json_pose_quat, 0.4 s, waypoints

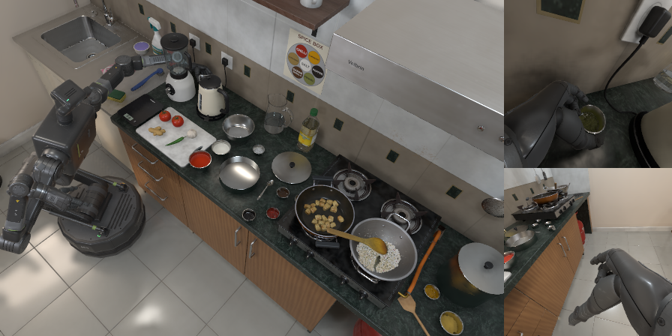R 300 -341 191, 40 58 -71, 82 -57 0, 72, tips 15 -12 123, 15 105 124, 6 44 75, -10 40 66, -22 39 60. L 588 651 45, 56 -60 -58, -70 -71 6, 47, tips 15 -4 124, 15 -89 126, 6 -43 74, -10 -40 66, -21 -39 60. Base. Camera 1058 -1027 1499, -5 60 -80, 99 16 5
{"right": {"position": [0.300, -0.341, 0.191], "rotation": [0.174, -0.819, -0.429, -0.337], "gripper": 0.072, "thumb": [0.015, -0.012, 0.123], "index": [0.015, 0.105, 0.124], "middle": [0.006, 0.044, 0.075], "ring": [-0.010, 0.040, 0.066], "little": [-0.022, 0.039, 0.060]}, "left": {"position": [0.588, 0.651, 0.045], "rotation": [0.198, 0.827, -0.324, 0.415], "gripper": 0.047, "thumb": [0.015, -0.004, 0.124], "index": [0.015, -0.089, 0.126], "middle": [0.006, -0.043, 0.074], "ring": [-0.010, -0.040, 0.066], "little": [-0.021, -0.039, 0.060]}, "base": [0.000, 0.000, 0.000]}

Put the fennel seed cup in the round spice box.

{"right": {"rotation": [0.175, -0.819, -0.429, -0.338], "index": [0.015, 0.106, 0.124], "ring": [-0.010, 0.041, 0.066], "little": [-0.021, 0.039, 0.060]}, "left": {"position": [0.595, 0.650, 0.022], "rotation": [0.179, 0.821, -0.362, 0.404], "gripper": 0.048, "index": [0.015, -0.089, 0.125], "middle": [0.006, -0.043, 0.075]}}
